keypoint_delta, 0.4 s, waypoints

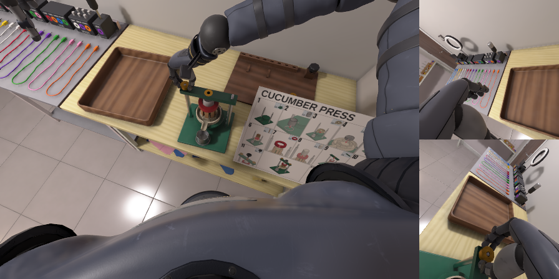R -82 443 392, 1 100 0, -87 1 50, 21, tips 15 27 124, 24 62 125, 6 64 125, -10 42 56, -22 42 51. L -368 224 375, 0 100 1, 46 0 -89, 96, tips 15 12 123, 21 -106 124, 4 -106 125, -13 -107 122, -28 -104 102. Base. Head -12 66. Camera 654, 0 91 41, 100 0 0

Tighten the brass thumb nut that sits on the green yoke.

R500500503473500494525500502t502516496i498493498m500491497r500501500l500500500 L501500500 B500500500
